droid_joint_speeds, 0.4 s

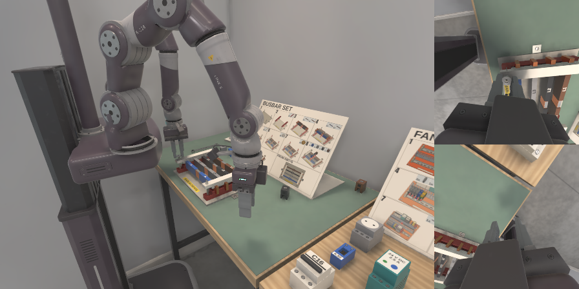R joints 45 14 41 101 0 24 -5, 293 -423 988, 0 0 -100, -64 -77 0, 36. L joints -38 17 35 131 0 -4 120, 226 58 954, 0 0 -100, 99 -13 0, 20. Torso joints 807. Base. Camera 60 -855 1361, 33 87 -38, 93 -37 -6

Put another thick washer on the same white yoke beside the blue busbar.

[0.00, 0.00, 0.00, 0.00, 0.00, 0.00, 0.00, 0.62, 0.00, 0.06, 0.04, -0.04, -0.02, -0.07, 0.03, 0.99, 0.000, 0.000, 0.000, 0.000]
